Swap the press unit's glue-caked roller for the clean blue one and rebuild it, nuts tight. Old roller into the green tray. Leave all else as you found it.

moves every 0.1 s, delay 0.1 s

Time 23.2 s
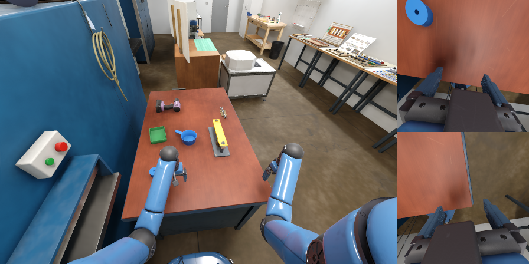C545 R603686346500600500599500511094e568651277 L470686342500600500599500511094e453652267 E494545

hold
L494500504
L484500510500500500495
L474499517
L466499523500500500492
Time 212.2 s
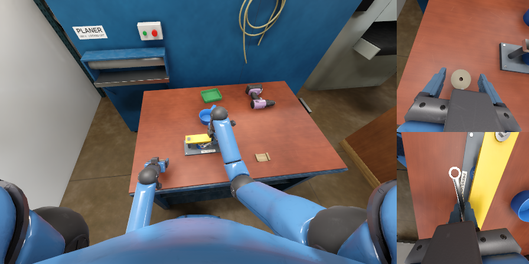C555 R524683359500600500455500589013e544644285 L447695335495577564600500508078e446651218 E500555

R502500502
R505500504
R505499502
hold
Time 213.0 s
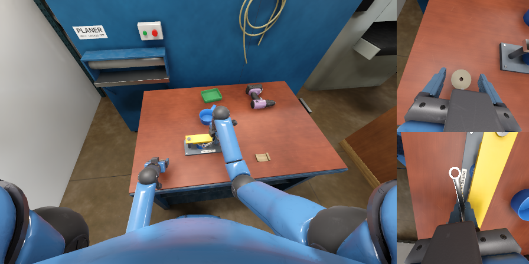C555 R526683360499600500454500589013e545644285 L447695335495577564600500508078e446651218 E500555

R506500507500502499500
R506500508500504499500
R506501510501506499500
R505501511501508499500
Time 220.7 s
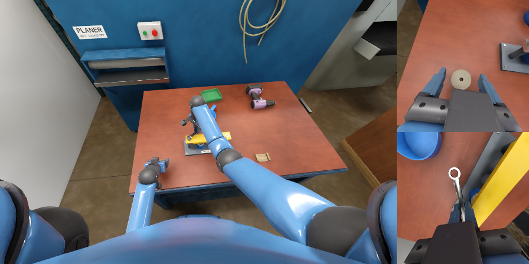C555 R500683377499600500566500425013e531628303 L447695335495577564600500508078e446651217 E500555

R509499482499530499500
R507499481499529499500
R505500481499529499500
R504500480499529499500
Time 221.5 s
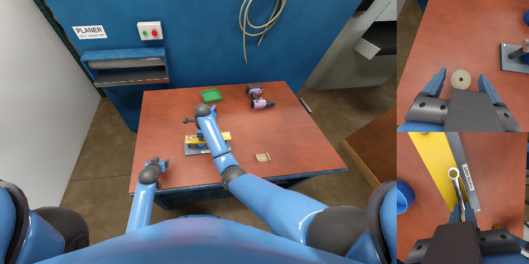C555 R505683364499600501490501400013e536639290 L447695335495577564600500508078e446651217 E500555

R495500482499525500500
R494500483499524500500
R493500484498522500500
R492500485498520500500
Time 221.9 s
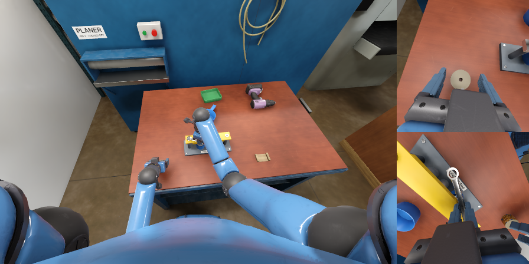C555 R504683358500600501459501409014e536642285 L446695335495577564600500508078e446651217 E500555

R492500486498519500500
R492500488499517500500
R493500491499511501500
R495500493498506501500
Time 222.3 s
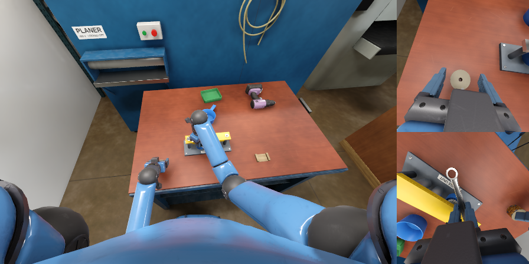C555 R502683354501600501439501421014e535643283 L446695335495577564600501508078e446651217 E500555

hold
hold
R499499499499495501500
R503499502499487500500
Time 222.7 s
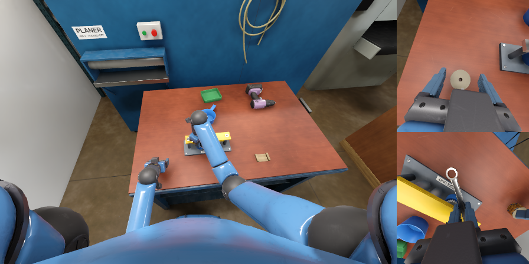C555 R502683354500600501437501423014e535643283 L446695335495577564600501508078e446651217 E500555

R509498502500490500500
R514496499500494500500
R514489498500495501500
R513483498500491501500
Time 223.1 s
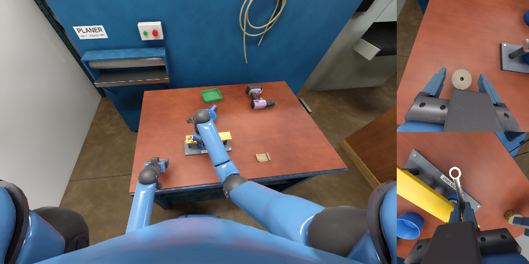C555 R506682355500600500448500415013e538643284 L447695335495577564600500508078e447651218 E500555

R520487499502478500500
R530495499503465500500
R537499498504457499500
R541499498504452498500
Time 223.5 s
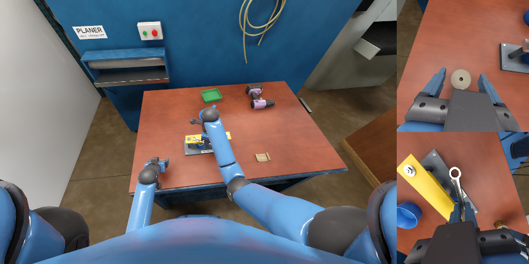C555 R515678355499600502479502402013e542645282 L447695335495577564600500508078e446651218 E500555

R542500498503451498500
R542500498502451497500
R542500498502450496500
R542500497502450495500
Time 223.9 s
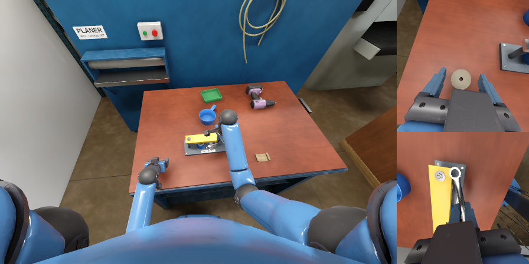C555 R533678354498600507551507414013e549648277 L447695335495577564600500508078e446651218 E500555

R542499497502451495500
R542499497501451494500
R542499497501450494500
R542500497500450494500
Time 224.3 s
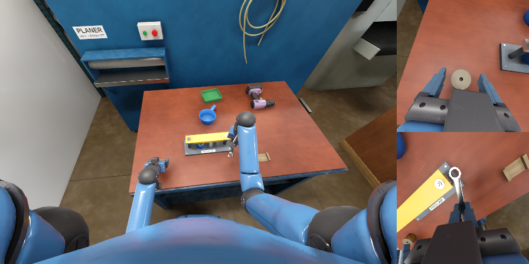C555 R553678353499600508596503473013e555649274 L447695335495577564600500508078e446651218 E500555

R543500497500450494500
R543500497499451494500
R542499497499451494500
R542499497498450495500
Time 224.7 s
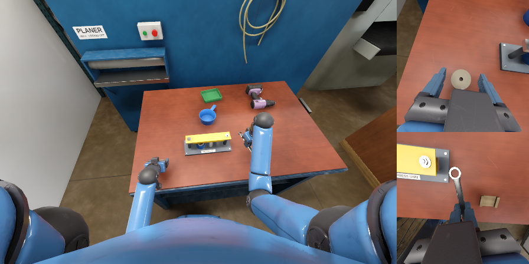C555 R572678351501600508588495547013e560650273 L447695335495577564600500508078e446651218 E500555

R542500497498450495500
R541500497498451496500
R538505496496454497500
R530520497495464499500
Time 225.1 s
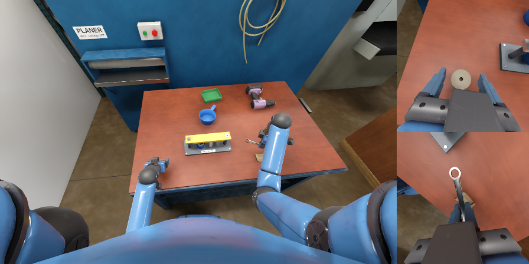C555 R590678350501600507531493595013e566648275 L447695335495577564600500508078e446651218 E500555

R520536497494476501500
R509546498497488500500
R502548500
R499542500500499500500
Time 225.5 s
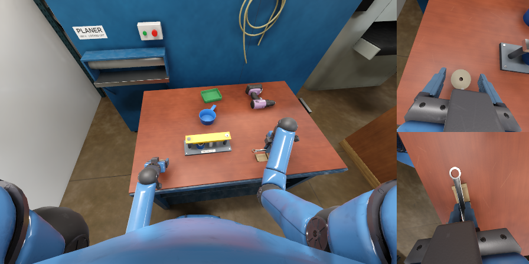C555 R600692349500600500492500600013e569647277 L446695335495577564600500508078e446651218 E500555

R498532499
R498521499
R499513500501501500515
R500506500
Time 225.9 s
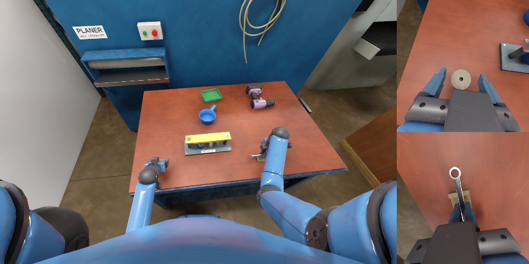C555 R600707349500600499491501600013e569648275 L447695335495577564600500508078e446651218 E500555

hold
hold
R499500500
hold
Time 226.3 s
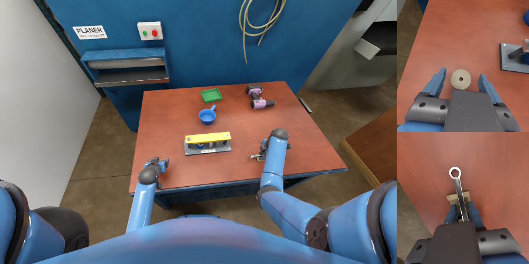C555 R600709349500600500492500600028e569648275 L447695335495577564600500508078e446651218 E500555

hold
hold
R500487500 L500508500
R500474500 L500517500
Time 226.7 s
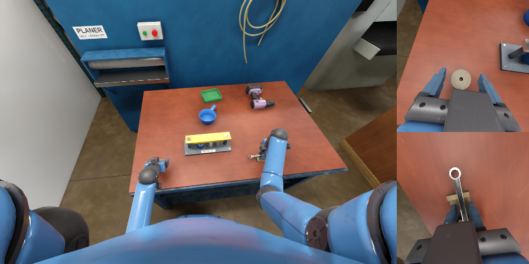C555 R600708349500600500492500600028e569648275 L447696335495577564600500508078e446651218 E500555

R500464500 L500521499
R500460500 L500520499
R500465500 L500516500
R500476500 L500511500
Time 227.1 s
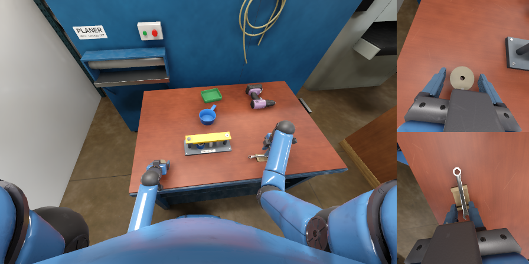C555 R600692349500600501492499600028e569648276 L447705335495577564600500508078e446651218 E500555

R500487500 L500505500
hold
hold
L500500499500500500460
L500500499500500500460
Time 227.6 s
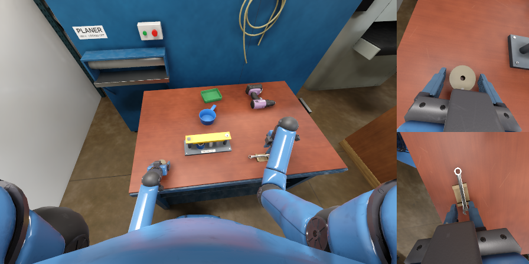C555 R600687349500600500492500600028e569647277 L447707335495577564600500508078e446651218 E500555

L500500500500500500460
hold
hold
L500500500500500500460
